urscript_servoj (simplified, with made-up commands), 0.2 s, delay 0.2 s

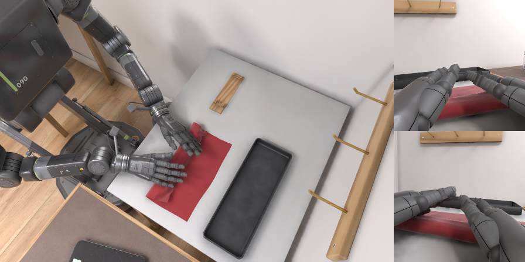R joints 2 8 -33 100 -21 -19 63, 461 32 -12, 46 61 -64, 86 -11 50, 29, tips 56 104 74, 27 143 97, 4 153 102, -18 145 97, -40 125 81. L joints 3 23 -28 105 21 -15 34, 464 54 1, 39 -65 -65, -87 -2 -50, 30, tips 55 -104 74, 27 -144 97, 4 -154 102, -17 -145 98, -39 -123 86. Torso joints 260. Base. Camera 741 -219 908, -24 38 -89, 88 48 -3
right: servoj([0.0304, 0.1312, -0.5785, 1.7490, -0.3716, -0.3252, 1.1071])
right: rq_move(178)
right: set_thumb([0.056, 0.104, 0.074])
right: set_index([0.027, 0.143, 0.097])
right: set_middle([0.004, 0.153, 0.102])
right: set_ring([-0.018, 0.145, 0.097])
right: set_little([-0.040, 0.125, 0.081])
left: servoj([0.0439, 0.3965, -0.4843, 1.8356, 0.3648, -0.2658, 0.6000])
left: rq_move(176)
left: set_thumb([0.055, -0.104, 0.074])
left: set_index([0.027, -0.144, 0.097])
left: set_middle([0.004, -0.154, 0.102])
left: set_ring([-0.017, -0.145, 0.098])
left: set_little([-0.039, -0.123, 0.086])
set_torso([0.260])
set_base([0.000, 0.000, 0.0000])

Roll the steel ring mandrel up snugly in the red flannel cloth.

right: servoj([-0.0101, 0.1245, -0.5711, 1.7743, -0.3846, -0.3150, 1.1035])
right: set_thumb([0.056, 0.105, 0.074])
right: set_little([-0.041, 0.124, 0.082])
left: servoj([0.0028, 0.4015, -0.4759, 1.8598, 0.3639, -0.2541, 0.6036])
left: rq_move(175)
left: set_index([0.027, -0.143, 0.097])
left: set_little([-0.042, -0.124, 0.080])
set_base([0.000, 0.000, -0.0003])
